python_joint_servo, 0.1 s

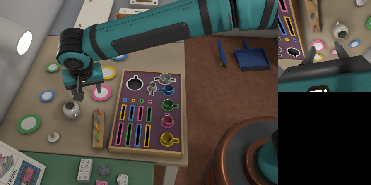R joints -3 14 97 -13 66 75, 796 -11 90, 7 -20 -98, 92 38 -1, 63. Camera 560 505 731, 8 -64 -77, -99 -12 0
arm.servo_j([-0.047, 0.244, 1.692, -0.229, 1.145, 1.315])
arm.gripper.move(0.063)

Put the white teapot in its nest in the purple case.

arm.servo_j([-0.094, 0.344, 1.583, -0.277, 1.197, 1.558])
